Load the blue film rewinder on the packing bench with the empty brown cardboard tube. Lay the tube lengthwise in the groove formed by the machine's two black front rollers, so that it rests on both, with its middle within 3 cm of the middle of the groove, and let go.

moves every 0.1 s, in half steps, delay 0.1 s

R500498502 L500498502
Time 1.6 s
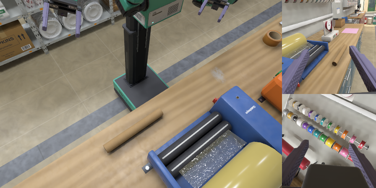C560 R446603360513507401591538515080e507582423 L581638429453507412412499547080e603684533

R498498502
R496500501500502500500
R492500499502504502500e504506488 L498500502
R490498496501506504500e508514477
R486496496501506506500e509518471
R485496494503508509500e512524465
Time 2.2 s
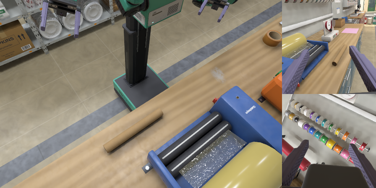C560 R445603360511508401591540513080e508584420 L581638430453507412412499547080e603684533

R483494491504510511500e515530458
R484492489504512513500e516538452
R484488485503512517500e516546450
R488484484503512521500e516554448
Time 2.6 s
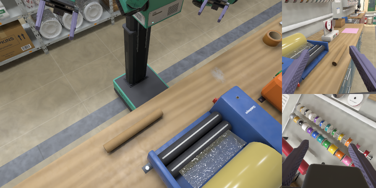C560 R441602357503512401588547508080e511590411 L581638429453507412412499547080e603684533

R493480481504510525500e515564446
R502478476503508529500e513572445
R511478471505506531500e510580449
R524478465506504535500e506588452
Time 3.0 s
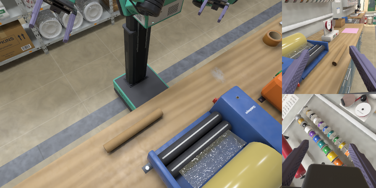C560 R441598352492515402577564504080e514608397 L581638429453507412412499547080e603684533

R537482457508498540500e501594458
R552490452509494542500e492598464
R567502446513490543500e488604472
R581518440517486543500e483606479
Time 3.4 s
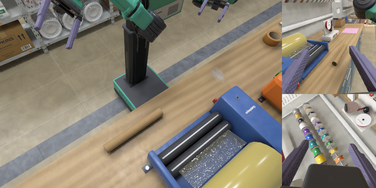C560 R448595343488519403557581509080e514624390 L581638429453507412412499547080e603684533

R589538437519482544500e476610488
R597560439523480544500e470606499
R600582443529478543500e465600506
R599602449534476540500e462590512
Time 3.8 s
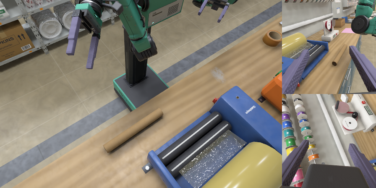C560 R468603329490531406526592528080e509647388 L582638429453507412412499547080e603684533

R594624460537474536500e456586519
R586638471537476534500e453580525
R573648485539476533500e453570529
R563654498542476531500e452560531
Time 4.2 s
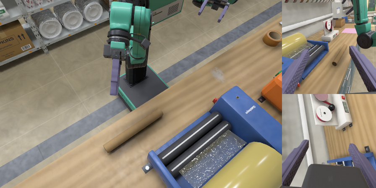C560 R488630319493554416492584554080e500666392 L581638429453507412412499547080e603684533

R553654511542476529500e452550531
R545650521540476527500e452540531
R536644530541476523500e453530527
R526634537540476519500e458522524
